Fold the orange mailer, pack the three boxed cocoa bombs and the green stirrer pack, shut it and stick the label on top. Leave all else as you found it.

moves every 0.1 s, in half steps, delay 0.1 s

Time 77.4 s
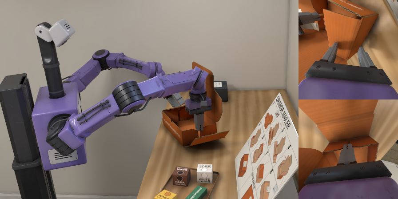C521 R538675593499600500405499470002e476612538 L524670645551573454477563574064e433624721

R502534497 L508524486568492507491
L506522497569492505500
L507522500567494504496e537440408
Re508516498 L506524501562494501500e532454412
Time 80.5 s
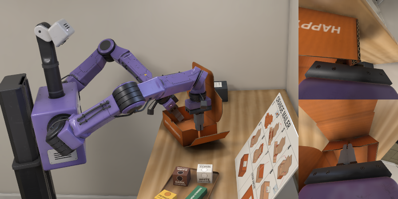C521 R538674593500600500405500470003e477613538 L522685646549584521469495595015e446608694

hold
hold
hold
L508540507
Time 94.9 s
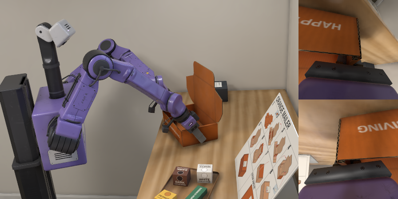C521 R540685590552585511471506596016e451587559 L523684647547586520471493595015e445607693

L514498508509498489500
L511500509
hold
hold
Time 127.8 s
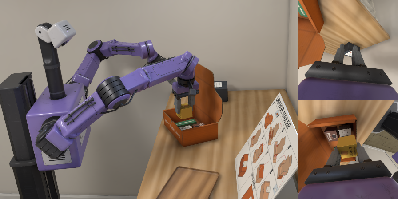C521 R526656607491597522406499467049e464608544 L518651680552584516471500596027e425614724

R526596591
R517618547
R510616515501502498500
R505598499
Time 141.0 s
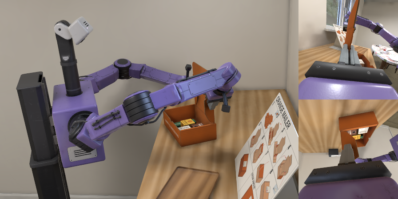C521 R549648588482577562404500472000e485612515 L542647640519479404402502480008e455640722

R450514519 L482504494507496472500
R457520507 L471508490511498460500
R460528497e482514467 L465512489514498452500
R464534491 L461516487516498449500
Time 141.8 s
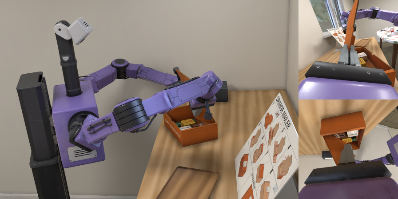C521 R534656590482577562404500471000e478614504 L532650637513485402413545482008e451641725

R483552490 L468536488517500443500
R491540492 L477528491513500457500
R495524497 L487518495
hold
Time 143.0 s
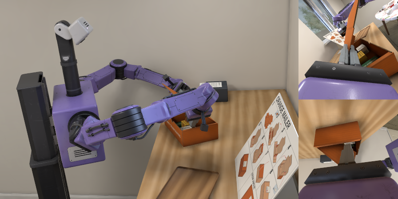C521 R530666588482577562404500471000e477617501 L526656635509492401435575488008e449641727

R502500501
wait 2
R510474476
R518444457496500500516
R521406468490500497500
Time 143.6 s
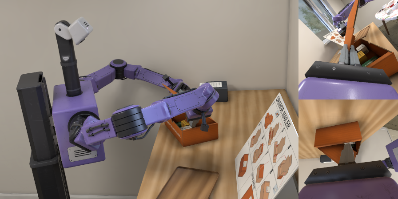C521 R531665588481577562404500471000e477617501 L526656635509492401435575488008e449642727

R516382500482500494527
R511366532478500494500
R503368550475500492518
R482400575475500492500
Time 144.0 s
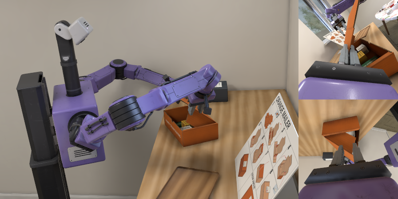C521 R534645586484583554404500471043e476606509 L526656635509492401435575488008e449642727

R457444593476500493507e498440575
R449492593480500495500
R452524574486500496500
R464542542
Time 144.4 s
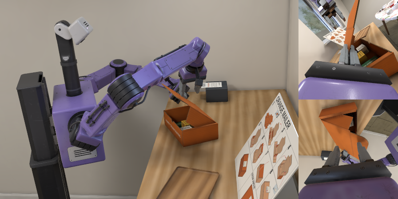C521 R528636600487590542404500471054e475597520 L526656635509492401435575488008e449641727

R472548516
R472550500
R472550493
R484548495 L501498498499498502500
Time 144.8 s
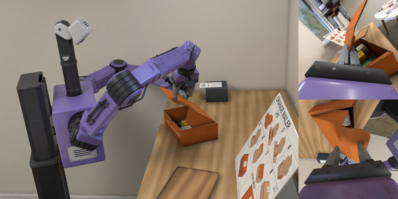C521 R523641604488591540404500472054e475597519 L526656635508492401436576489008e449642727

R498544499 L501498498498498499500
R510540503501500494500 L501498498497496498500
R518540506503500488500 L501498498498498496500
R519538507506500478500 L499502497498498496500
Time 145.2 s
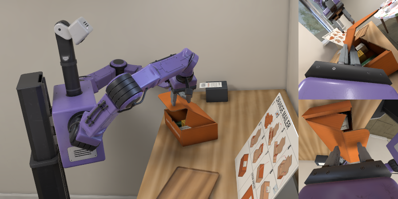C521 R522649603489591541404501471055e475599517 L526657635508493401438578490009e449642727

R516538505510500471500 L496502495501500494500
R514538504512500468500 L492506493502500489500
R514540504511500469500 L492508493503500488500
R515542502508500470500 L490512494503500483500
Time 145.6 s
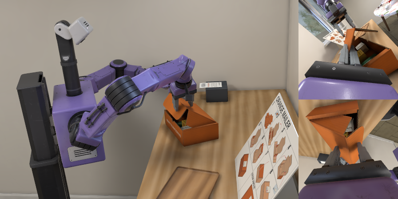C521 R524653604500590544405514471055e473600513 L526658635508494400441580491008e448642727

R515540502508500475500 L491514495504502481500
R509536501505500480500 L490516494505502480500
R503532499505500487497e498514483 L490516494507502481500
R497526498502500497508e502510489 L490516494508502479500
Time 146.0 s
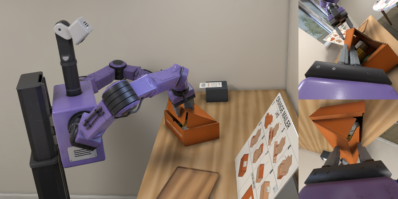C521 R526659605513587548408529472055e472602509 L524660635508496400451587492008e448643728

R490522497500500504490e506508494 L491516495507502481500
R492516498498500508497e506504501 L493512496504504486500e499510502
L495508497502504492500
hold
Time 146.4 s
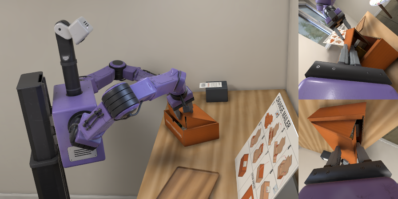C521 R524662604514586548409531473054e472603508 L523663634507499400462592496008e447644728

hold
hold
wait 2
L499500502500500500512
L498500508
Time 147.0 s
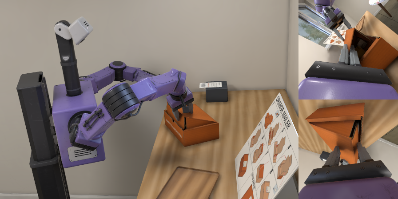C521 R524662604514586548409530473054e472603508 L523663634507499400462593496010e447644728

L499500530
L498502555
L497502584
R501506498498500503500 L495496601505500503500
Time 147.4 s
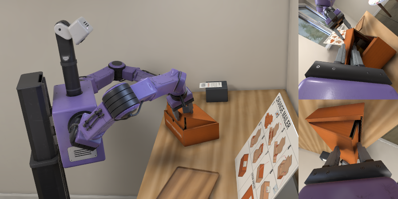C521 R524662604514586548409530472054e472603508 L522663639507499400462593496020e444644730

R499508497495500516500 L491468592533500510500
R493514496491500527512 L488440569563502518500
R482518492487500543500 L490422550581500524500
R471522490485500549516 L491426539578500522500
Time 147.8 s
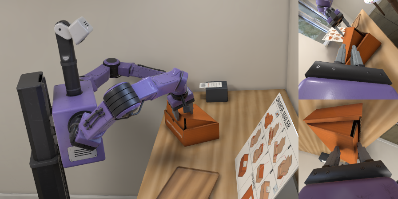C521 R524663604506589546406521472065e474603511 L520657654506519402457589515020e438633732

R471528490489500540500 L494450527555498516500
R478532494 L496474514
R489532496 L499492506
R495526497
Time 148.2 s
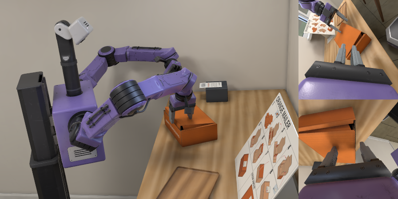C521 R520667603489591540404501471070e477603514 L519649658504548412449576539020e437623729

R498516499
hold
R498504499
hold
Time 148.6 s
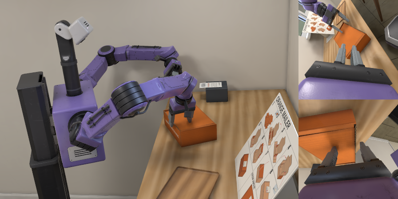C521 R519669603488591540404501471070e478604514 L519649658504548412449576540020e437622729

hold
L507508520516520484503
L514516543532540468507
L522522561547558455500
L526526566551562451503e551486460
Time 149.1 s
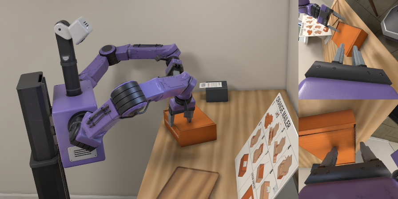C521 R519669603489591540404501471070e478604513 L521651663497560420468575557027e441621726

L527526569552564449500
L529524570552564449503
L530524573555564449500
L532520572555564449503
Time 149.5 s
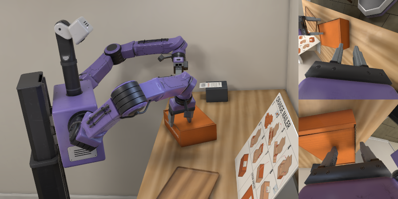C521 R519669603489591540404501471070e478604513 L525655673492580440507561579033e447619722

L536520574553562448500
L536518574552562449503
L537518575552562449500e492506509
L538516573555564449503e484512519
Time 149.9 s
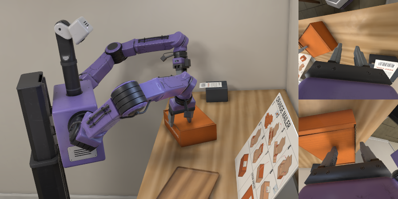C521 R519669603489591541404501471070e478604513 L531658687503596472554522581039e448617719

L541514572555564449500
L542512571553564448504
L542510571553564448500
L541508568553564448503
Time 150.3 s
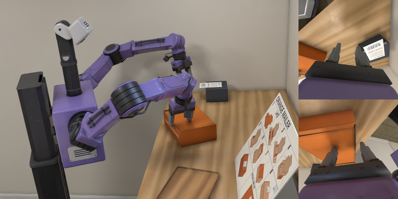C521 R519669603489591541404501471070e478604513 L538661699525597497581481556046e444621724

L542508566553562448500
L543506565552562449503e452548546
L542506564552562449500
L539504560549560452500
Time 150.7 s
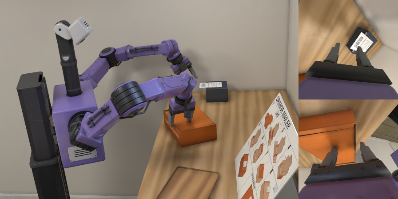C521 R519669603489591541404501471070e478604513 L545662710553584510583446514052e437627731

L527502541537544464500
hold
hold
hold
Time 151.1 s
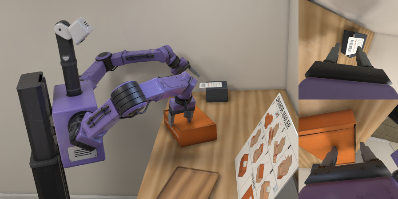C521 R519669603489591540404501471070e478604513 L548662715568573511574433489052e432632735

hold
hold
L520520493
L538538487500502500500
L557550482
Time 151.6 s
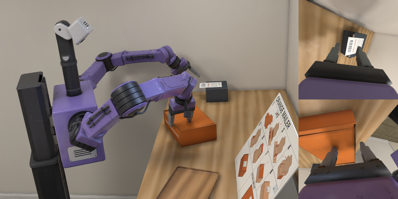C521 R519669603489591540404501471070e478604513 L551665715568573511573433489052e434632734

L563546483
L559528486498502499500
L548512489498502499482e544506477
L526496494e523506488
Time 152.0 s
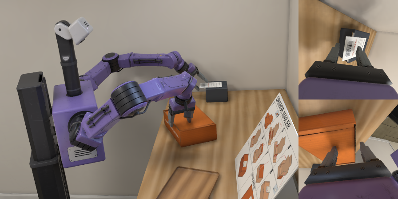C521 R519669603488591541404501471070e478604513 L559670712568573510573433488052e441633731

L505484499500500500464
L497476501
L499484502500500500484
L495482501
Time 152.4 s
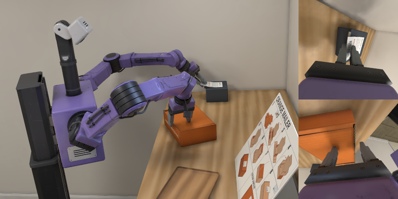C521 R519669603488591540404501471069e478604513 L561667712568572510573433488000e443632729

L490492501
hold
hold
hold
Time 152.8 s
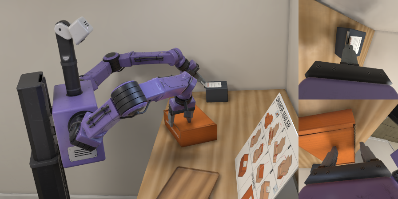C521 R519669603488591540404500471069e478604513 L560666712568573510573433488000e442632730

hold
R530484488499502502486 L494470503
R560464477499506502469 L486436501
R587444465502508501500 L474398485500498500500
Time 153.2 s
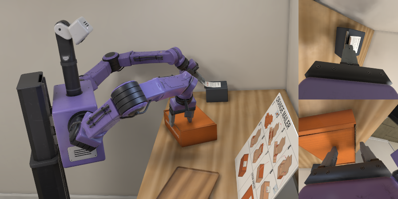C521 R523668601488591540404500472041e478604514 L559662713568573510573433488000e441631730

R594436462500508500487 L463386460e488458493
R587440462500506500500 L457406419500492500500e496456486
R575448470500506500500 L458440385502488501500e510454476
R549466482 L461474360502484501500e523452465
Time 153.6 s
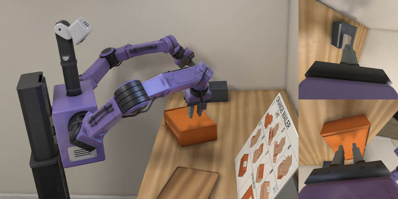C521 R537658595489591541403499476028e480604517 L552646702568572512573433491000e440623728

R527484490 L463492349502482501500e534450453
L462502346500482500500e539450444
L462502346500482500500e544446433
L461504348499482502500e544442419
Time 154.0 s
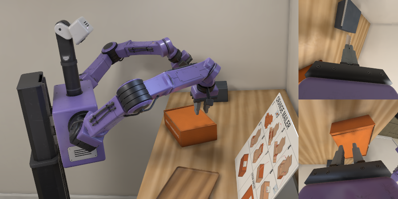C521 R541656594490591541403499477028e481604518 L547645680567572518574433497000e444617722

L461504348499482502500e545440406
L462504346499482502500e542442395
L462504346500482500500e539446384
L462504346500482500500e537452373
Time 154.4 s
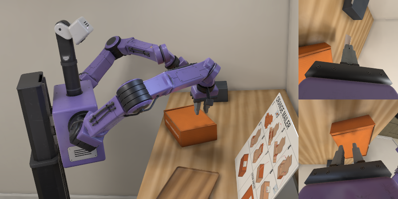C521 R541656594490591541403500477028e481604518 L540646651564573526574433506000e453605703

L463504349500482500500e529458366
L463502353500484500500e521466364
L465504362500484500500e515476367
L469502378500486500500
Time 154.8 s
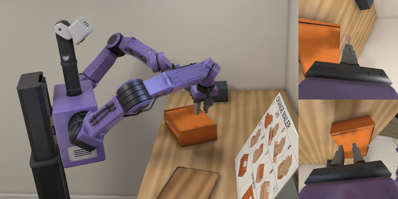C521 R541656594490591541403500477028e481604518 L535646629561573532573433512000e457600686

L474502402498490499500
L483502437498494499500
hold
hold
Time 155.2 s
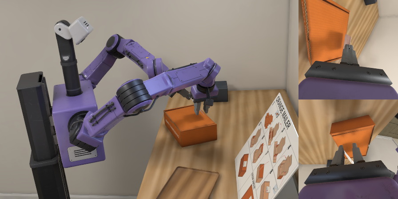C521 R541656594490591541403500477028e481604518 L531647613559572535572433517000e458598667

hold
hold
hold
hold
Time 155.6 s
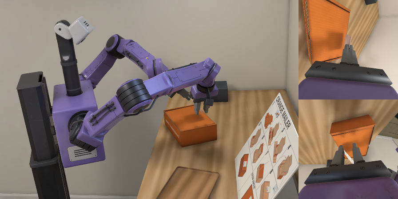C521 R541656594490591541403500477028e481604518 L531647613559573535572433517000e458598667

hold
L505514496
L507526492500498500500
L497534489
R499500502 L484530491e503506495
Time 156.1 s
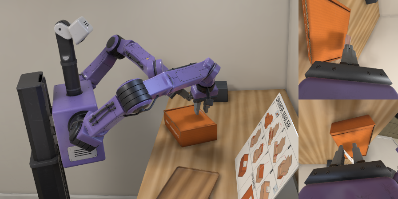C521 R541656594490591541403500477028e481604518 L532648613559573535572433517000e458598666

R499502509 L472528493e500502500
R499504522500498500500 L469530494
R495512541 L471534495
R489522558 L473538494
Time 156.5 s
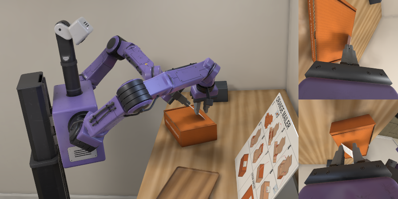C521 R541656595490591541403500477028e482604519 L528653611559572536572433517000e459599666

R485534570 L477540496
R483540573 L481542496
R484542563 L485540498
R488542549 L490538497e511510497
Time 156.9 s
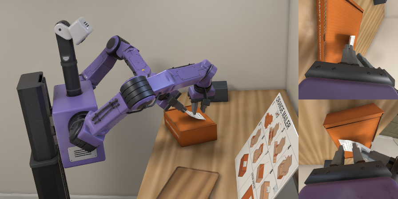C521 R538661607489591541403499476028e485604527 L524661610559572536572433518000e459599665

R492538530e515510511 L494532499
R495534516 L497526498
R497530505
R499524502
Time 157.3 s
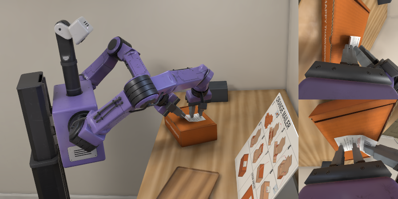C521 R537668612490591541403499476028e487605528 L523666610559573536572433518000e460600664

R500516500
L500498500500500500514
L500496500
L500492500
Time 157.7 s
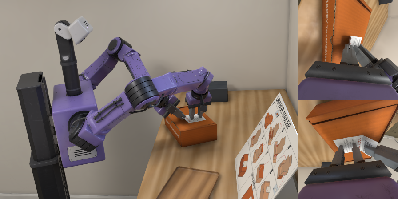C521 R537669612490590541403500476028e487605528 L523667610559572536572433518014e460600664

L494486499
L488480497
L480472495
L467462493
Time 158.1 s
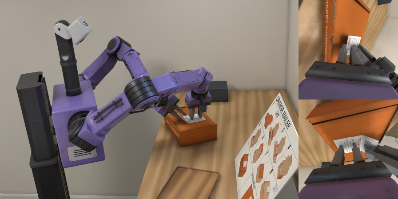C521 R537669612490590542403500476028e487605528 L522664610559572536572433518014e459599664

L455446490
R500510500 L445430491500500500528e459462506
R500502500 L443410502e452458519
R497492501 L444394516502500501540e447456532
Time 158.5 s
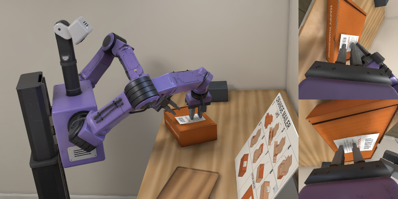C521 R537669612490590542403500476028e487605528 L514655608559572535572433517042e452593665

R481484496 L451386529502500501531e443458539
R463478492 L457386535501500503523e446462541
R448486486 L464400534e451470536
R444500486 L471416530500498500500e460476530
